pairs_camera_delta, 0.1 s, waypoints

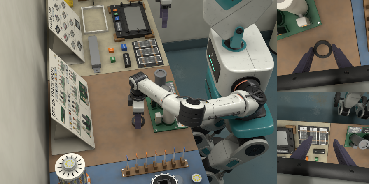R 125 -361 1897, 0 68 73, 9 73 -68, 70. L -1 129 1695, -1 67 74, 0 74 -67, 59. Base. Camera 1422, 0 -68 -74

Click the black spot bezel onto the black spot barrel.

R: position x=+0 y=+1 z=+0 rotation rx=+0.5 ry=+0.1 rz=+0.0 | L: position x=+68 y=-103 z=+13 rotation rx=+0.0 ry=-0.2 rz=-0.6 grip=-10 | base forward=+0 left=+0 turn_left=+0.0
